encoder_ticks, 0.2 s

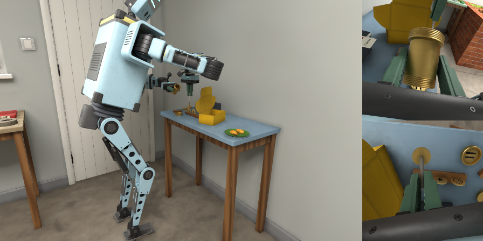R joints 87 37 -76 121 73 -98 -119, 393 -132 922, 2 1 -100, -32 95 1, 7. L joints 48 47 -48 103 129 -49 -83, 422 88 923, 0 -98 -17, -100 0 1, 43. Torso joints 458. Base. Camera -424 -1254 1140, 53 80 -28, 83 -55 0
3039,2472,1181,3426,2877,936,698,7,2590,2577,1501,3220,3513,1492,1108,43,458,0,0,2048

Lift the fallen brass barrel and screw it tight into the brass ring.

3007,2455,1149,3418,2790,978,708,0,2590,2577,1502,3221,3514,1493,1107,33,458,0,0,2048
